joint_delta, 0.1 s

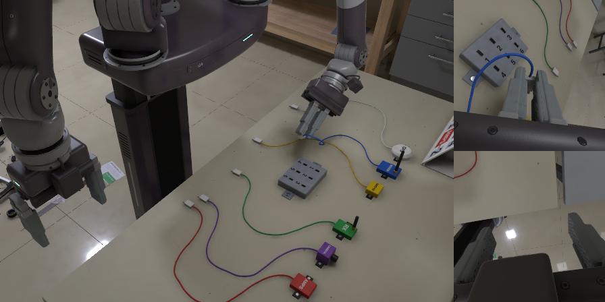R joints 60 22 17 110 0 31 -60, 239 -499 227, 0 0 -100, 0 -100 0, 94. L joints 8 22 84 63 -106 -57 -127, 345 49 96, -1 -81 -59, -77 -37 52, 13. Torso joints 843. Base. Camera 678 -666 717, -47 58 -66, 78 63 0

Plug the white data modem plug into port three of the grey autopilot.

R500501500499500500500500 L480605497378543406368487 B500500500
